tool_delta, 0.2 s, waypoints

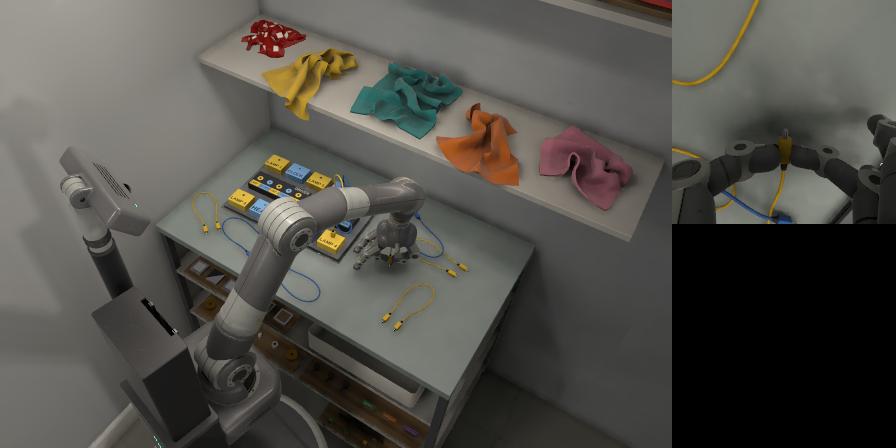R 167 1353 1076, -6 100 2, -99 -7 9, 6, tips 0 -15 155, 30 96 176, 0 14 160, -30 99 175. Base. Camera 1381, 0 74 67, 100 0 0

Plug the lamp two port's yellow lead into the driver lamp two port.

R512512474497484507494t500511495i500499501m500478486r500497501
